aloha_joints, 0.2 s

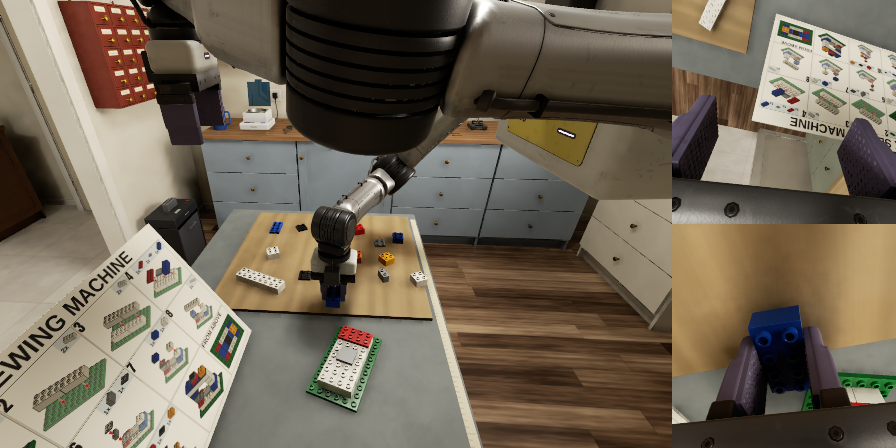R joints 35 18 -66 95 38 -94 -19, 425 -44 47, 0 0 -100, -99 15 0, 31. L joints 93 14 -78 70 88 -103 56, 614 49 442, 0 0 -100, 0 100 0, 94. Torso joints 479. Base. Camera 437 516 549, -3 -86 -50, -100 3 0
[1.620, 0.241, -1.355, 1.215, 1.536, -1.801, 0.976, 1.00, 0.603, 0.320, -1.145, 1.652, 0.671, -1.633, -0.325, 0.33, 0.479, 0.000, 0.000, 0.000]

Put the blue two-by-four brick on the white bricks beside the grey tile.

[1.620, 0.242, -1.355, 1.215, 1.536, -1.801, 0.975, 1.00, 0.645, 0.286, -1.180, 1.651, 0.696, -1.654, -0.417, 0.00, 0.479, 0.000, 0.000, 0.000]
